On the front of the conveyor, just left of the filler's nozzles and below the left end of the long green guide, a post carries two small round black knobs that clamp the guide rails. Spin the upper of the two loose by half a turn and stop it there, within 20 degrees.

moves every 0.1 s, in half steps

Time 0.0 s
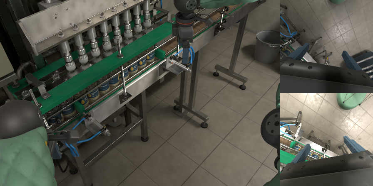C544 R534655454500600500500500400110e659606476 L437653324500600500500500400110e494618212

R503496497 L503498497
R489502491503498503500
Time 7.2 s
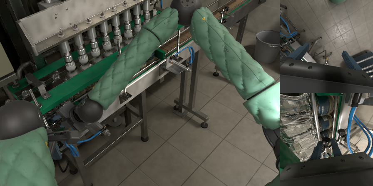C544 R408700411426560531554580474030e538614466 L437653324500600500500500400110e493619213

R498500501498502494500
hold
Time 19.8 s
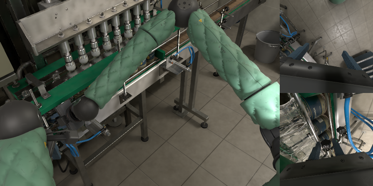C544 R405703413428563529547575453039e538617468 L437653324500600500500500400110e494618212

R504494501517500516500
R502494501532500533500
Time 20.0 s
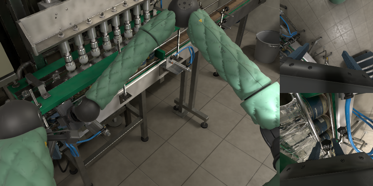C544 R405702413427561530545577455039e537617468 L437653324500600500500500400110e494618212

R500492500540500539500
R499490498540500541500e452526476 L501498496
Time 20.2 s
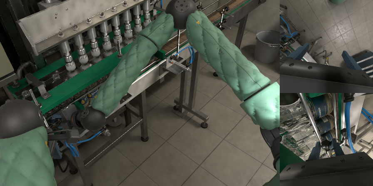C544 R405702413418542539532590469039e534618466 L437653324500600500500500400110e494618212

R501492496529500531500
R501494498520500519462
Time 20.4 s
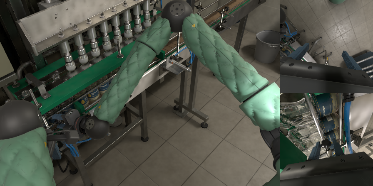C544 R405701413414527543520596480039e531620465 L437653324500600500500500400110e494618212

R502494499511500509500
R504494499 L504496499
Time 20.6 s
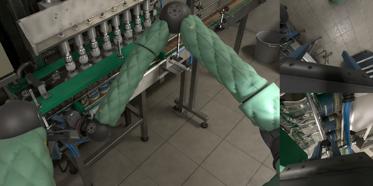C544 R405701413413522544517597484028e530620464 L437653324500600500500500400110e494618212

hold
R504496499497500497500
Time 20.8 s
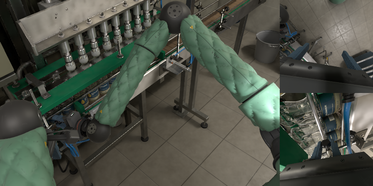C544 R405701413413521544516597485028e530620464 L437653324500600500500500400110e494618212

R503498497483500484500
R503500497469500469500
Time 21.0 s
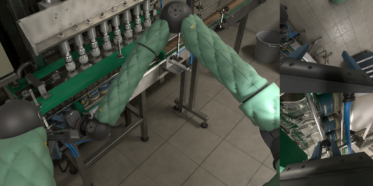C544 R405701413414528543521596480028e531620464 L437653324500600500500500400110e494618212

R506502498460500461500
R506502498460500461500
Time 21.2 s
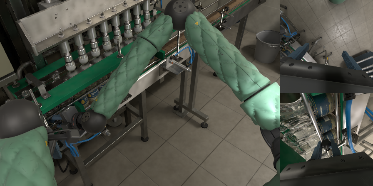C544 R405702413420546537535587466028e535618466 L437653324500600500500500400110e494618212

R505500496472500473500
R505498496481500483500
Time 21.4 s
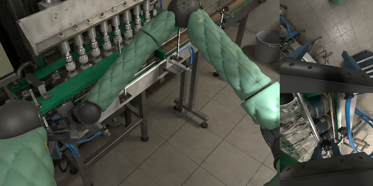C544 R405702413426559531544579457028e537616467 L437653324500600500500500400110e494618212

hold
L505496496
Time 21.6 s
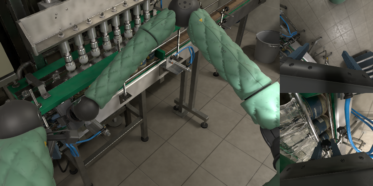C544 R405702413428563529547575454028e538616467 L437653324500600500500500400110e494618212

hold
hold
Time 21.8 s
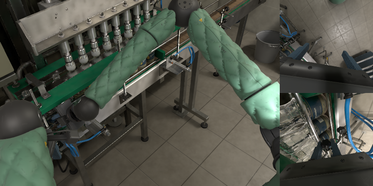C544 R405702413428563529547575454028e538616467 L437653324500600500500500400110e494618212

R504496499500500500518
hold
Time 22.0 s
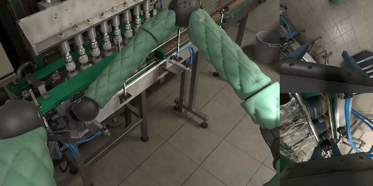C544 R405702413428563529547575454028e538616467 L437653324500600500500500400110e494618212

hold
hold
